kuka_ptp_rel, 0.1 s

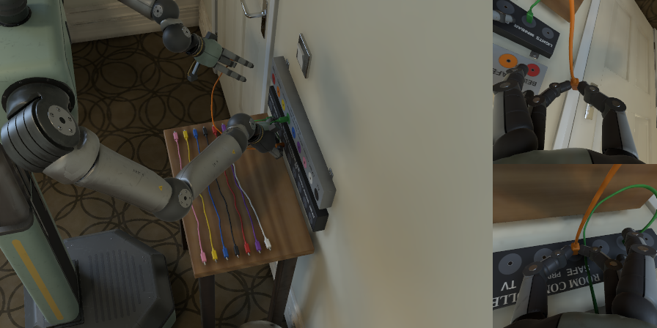R joints 36 8 -63 63 -13 -44 -17, 654 52 105, 57 22 -79, -15 97 17, 6, tips 0 -12 143, 23 78 145, 0 12 145, -23 78 145. L joints 26 54 -51 120 -36 -73 37, 551 280 258, 67 21 -71, -46 87 -18, 7, tips 0 13 144, 23 -77 145, 0 -12 146, -23 -77 145. Torso joints 915. Base. Camera 241 -971 1551, 17 55 -82, 97 -24 4

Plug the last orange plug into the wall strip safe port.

R: PTP_REL {A1 -0.19, A2 0.24, A3 -0.10, A4 0.59, A5 0.12, A6 -0.27, A7 0.06}
R: GRIP(0.0)
R: SET_thumb({thumb_x 0.0, thumb_y -4.5, thumb_z 4.1})
R: SET_index({index_x 0.0, index_y 4.2, index_z -1.4})
R: SET_middle({middle_x 0.0, middle_y 5.6, middle_z 6.5})
R: SET_ring({ring_x 0.0, ring_y 3.0, ring_z -1.5})
L: PTP_REL {A1 -0.13, A2 0.03, A3 0.15, A4 0.19, A5 -0.14, A6 -0.11, A7 0.09}
L: GRIP(0.0)
